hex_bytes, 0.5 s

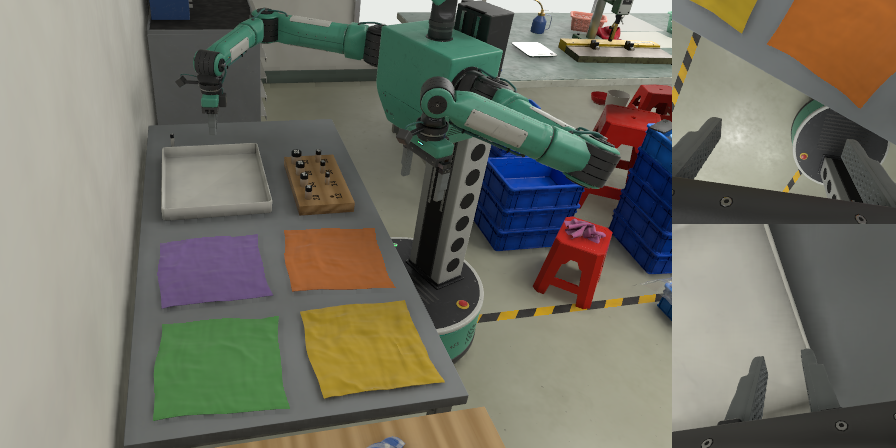R -331 827 1683, 0 100 0, -6 0 100, 31. L 241 680 1167, -1 100 1, -53 -1 85, 110. Base. Camera 938, 4 57 82, 100 -6 0

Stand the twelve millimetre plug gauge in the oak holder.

CD19B48288057F7890B70800800800800800800000800800800
